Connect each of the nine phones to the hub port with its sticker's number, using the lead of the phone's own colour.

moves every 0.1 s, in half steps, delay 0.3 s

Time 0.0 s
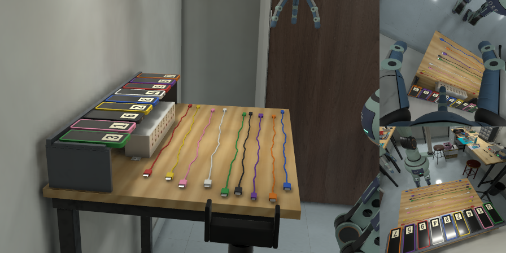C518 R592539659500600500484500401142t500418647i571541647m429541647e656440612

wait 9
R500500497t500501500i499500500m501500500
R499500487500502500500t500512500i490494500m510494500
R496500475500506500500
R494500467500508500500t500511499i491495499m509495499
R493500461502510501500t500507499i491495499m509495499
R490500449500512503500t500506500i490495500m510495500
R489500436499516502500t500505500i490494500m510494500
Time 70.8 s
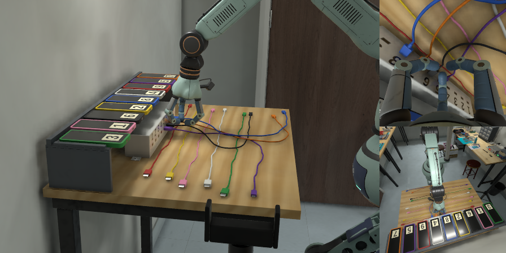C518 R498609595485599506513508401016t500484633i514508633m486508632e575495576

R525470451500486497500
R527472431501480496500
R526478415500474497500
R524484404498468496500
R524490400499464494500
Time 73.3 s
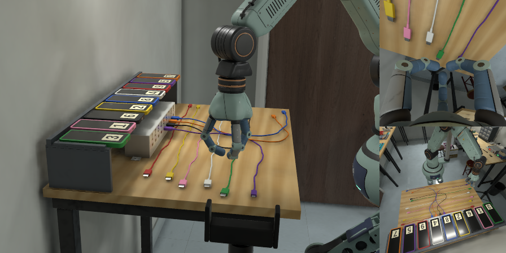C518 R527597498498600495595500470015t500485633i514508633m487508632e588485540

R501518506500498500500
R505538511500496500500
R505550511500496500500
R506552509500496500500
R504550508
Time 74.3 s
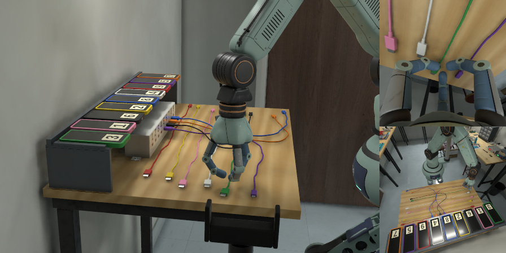C518 R529613501499600495596499473015t500485633i514508633m487508632e582489538

R500514500
R500512500
R500508500
hold
hold
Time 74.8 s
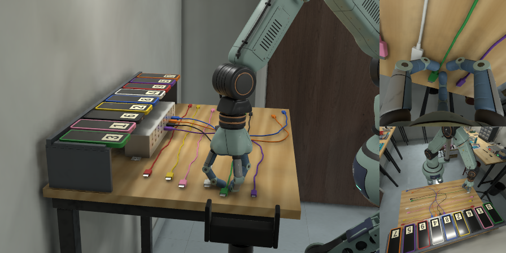C518 R529619501499600494596500473015t500485632i513508632m487508632e580493537

Rt500504500i497498501m504497500
hold
Rt500504501i497498501
Rt500504501i497498501m504498500
Ri497498501m504498500
Rt500504500i497498501m504498500
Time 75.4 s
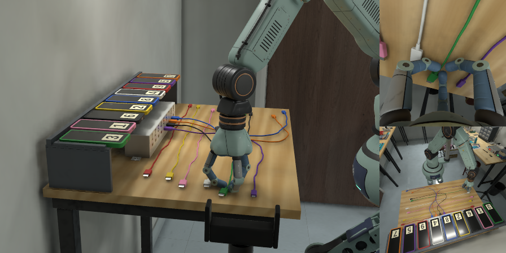C518 R529619501499600495596500473009t500488632i511507631m489506632e579493537

Rt500505500i496497500m504497500
Ri498499500m505497500
Rt500500499i500499500m503498500
Rt500507495i491494493m509494492
Rt500513490i483490486m517489485
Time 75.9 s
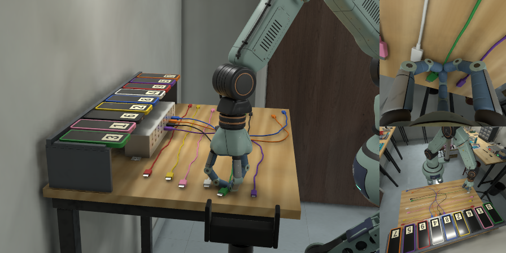C518 R529619501499600494596500473003t500491633i509505633m493505633e580493537

Rt500518486i478488479m522487478
hold
hold
R502504501i480488480
R502500501
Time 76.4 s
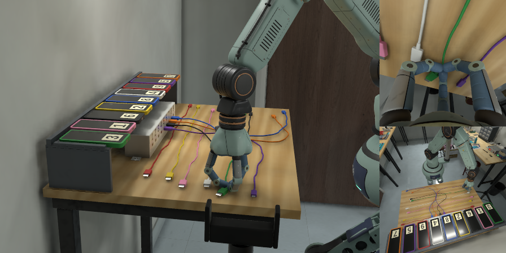C518 R529619500499600494596500473001t500492632i508504632m493505633e580493537

R502492501
R500484500
R500478500t500513490i483490485m518489484
R500474500t500509493i488493490m513491489
R500472500t500508495i490494492m511492491
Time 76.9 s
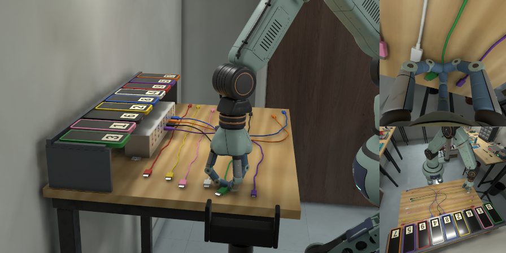C518 R529618501499600494596500473000t500493632i507504632m494505633e580492537

R500480500
hold
hold
hold
hold
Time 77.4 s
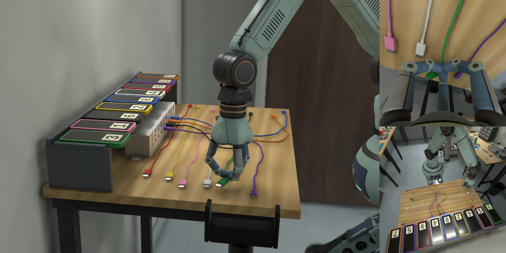C518 R529612501499600495596500473001t500492633i508504633m493505633e583489538

R492490501
R482480505500502500500
R476474510500506500500
R471474516502512501500
R465470529500518503500
R459468544500522503500
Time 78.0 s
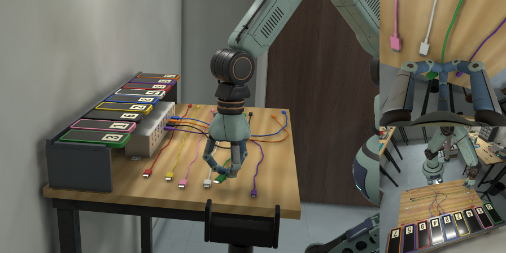C518 R527610501499600495596500473001t500492633i508504633m493505633e583489539

R456472562500528503500
R457478575500532503500
R464486582502534504500
R470492587502534504500
R479498588502534504500
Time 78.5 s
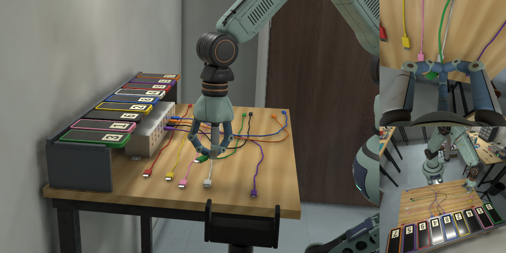C518 R517602511496600495589501455001t500492633i508504633m493505633e583488544

R485502590502534504500
R492508595502536504500
R496512595500534503500
R501514596500532503500
R500516593502530504500
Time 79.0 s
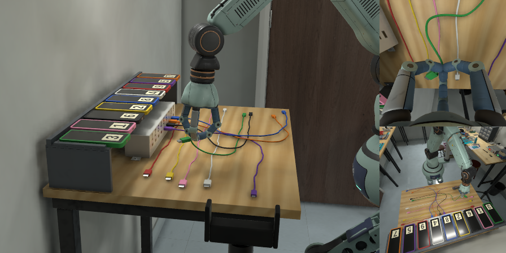C518 R509600535492600498570504429001t500492633i508504633m493505633e583486553

R498520589502520501500
R492522580502510501500t500509493i488494490m512492489
R483524566t500508494i490494492m511492491
R477522550
R474522533
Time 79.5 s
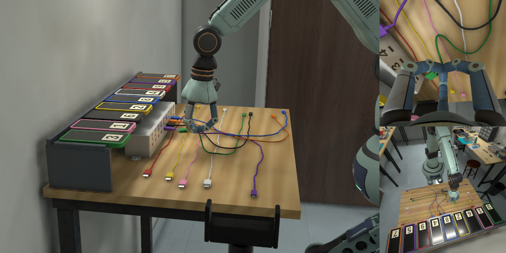C518 R508604561489599501548506412001t500492633i508504633m493505633e582486563

R473518520
R476516510
R480514503
hold
R497502500
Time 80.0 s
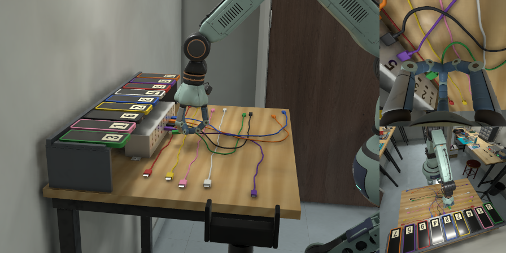C518 R502610574489599501546506412001t500492633i508504633m493505633e576492568

hold
hold
R490500493500502500500
R482500487499502502500
R484500491
